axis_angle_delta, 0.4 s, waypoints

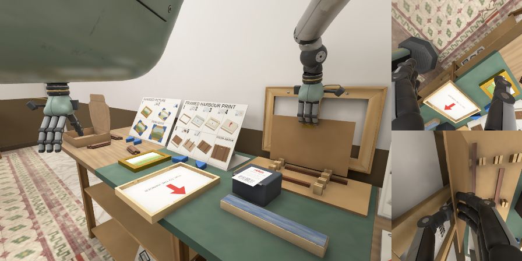R 766 -422 220, 26 -14 -96, -83 48 -30, 0, tips 0 -9 145, 23 7 146, 0 7 146, -23 7 146. L 459 383 191, 1 2 -100, 97 26 1, 126, tips 0 84 140, 23 -82 142, 0 -83 142, -23 -82 142. Base. Camera -51 -179 368, 94 23 -24, 24 -97 -2

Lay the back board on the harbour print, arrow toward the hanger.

right position: -1.8 1.5 6.4; rotation: 0.55 0.81 -0.21 9.2; gripper: 0.0; thumb: 0.0 3.0 -2.0; index: 0.0 -1.5 -0.8; middle: 0.0 -1.6 -0.8; ring: 0.0 -1.7 -0.8
left position: 0.0 0.0 0.0; thumb: 0.0 -0.1 0.0; index: 0.0 0.1 0.0; middle: 0.0 0.0 0.0; ring: 0.0 0.0 0.0
